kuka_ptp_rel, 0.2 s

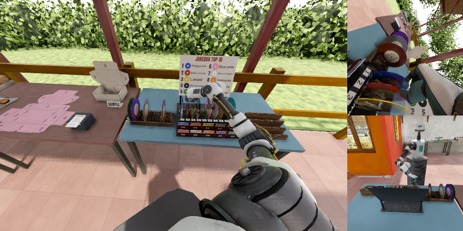R joints 21 54 91 74 -58 -58, 559 -477 196, 46 -18 -87, 64 75 18, 1, tips 15 35 124, 16 59 125, 7 44 70, -10 41 63, -21 39 56. Torso joints 355. Base. Head -32 43. Camera 77 -49 680, 60 -38 -70, -52 -85 1

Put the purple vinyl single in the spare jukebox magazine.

PTP_REL {A1 3.13, A2 -3.59, A3 1.79, A4 -4.96, A5 -3.71, A6 3.03}
GRIP(2.5)
SET_middle({middle_x 0.0, middle_y 0.5, middle_z 0.9})
SET_ring({ring_x 0.0, ring_y -0.1, ring_z 1.2})
SET_little({little_x -0.6, little_y 0.7, little_z 1.3})
